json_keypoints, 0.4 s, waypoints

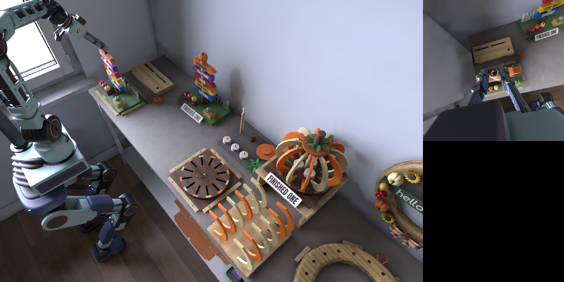R 427 258 317, 56 1 -83, 0 -100 -1, 28. Base. Camera 95 -972 1053, 39 49 -78, 77 -63 -1
{"arm": {"points": [359.7, 257.2, 416.6, 427.2, 282.0, 317.6, 427.4, 234.2, 317.3]}, "base": [0.0, 0.0, 0.000]}

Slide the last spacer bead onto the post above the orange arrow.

{"arm": {"points": [359.6, 257.2, 410.8, 427.1, 276.3, 311.7, 427.2, 239.7, 311.5]}, "base": [0.0, 0.1, 0.000]}
